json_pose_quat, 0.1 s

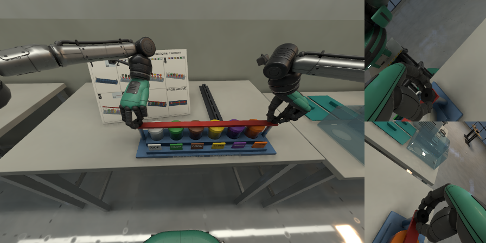R 466 -353 118, 0 0 -100, -5 -100 0, 21, tips 14 28 124, 25 65 126, 7 64 125, -10 42 56, -22 42 51. L 472 139 119, -1 0 -100, 96 -27 -1, 22, tips 10 -29 123, 25 -64 125, 7 -67 125, -10 -43 56, -22 -42 51. Base. Head -2 34. Camera 160 -4 411, 72 -3 -70, -4 -100 1
{"right": {"position": [0.466, -0.353, 0.118], "rotation": [0.001, -1.000, 0.023, 0.000], "gripper": 0.021, "thumb": [0.014, 0.028, 0.124], "index": [0.025, 0.065, 0.126], "middle": [0.007, 0.064, 0.125], "ring": [-0.010, 0.042, 0.056], "little": [-0.022, 0.042, 0.051]}, "left": {"position": [0.472, 0.139, 0.119], "rotation": [0.003, -0.796, -0.606, 0.003], "gripper": 0.022, "thumb": [0.010, -0.029, 0.123], "index": [0.025, -0.064, 0.125], "middle": [0.007, -0.067, 0.125], "ring": [-0.010, -0.043, 0.056], "little": [-0.022, -0.042, 0.051]}, "base": [0.000, 0.000, 0.000], "head": [-0.040, 0.602]}

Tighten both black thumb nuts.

{"right": {"position": [0.466, -0.352, 0.117], "rotation": [0.002, -1.000, -0.007, 0.005], "gripper": 0.009, "thumb": [0.015, 0.029, 0.124], "index": [0.025, 0.064, 0.125], "middle": [0.007, 0.063, 0.125], "little": [-0.022, 0.041, 0.051]}, "left": {"position": [0.475, 0.138, 0.119], "rotation": [-0.005, -0.776, -0.631, -0.003], "gripper": 0.009, "thumb": [0.011, -0.030, 0.123], "index": [0.025, -0.063, 0.125], "ring": [-0.011, -0.043, 0.055]}, "head": [-0.038, 0.600]}
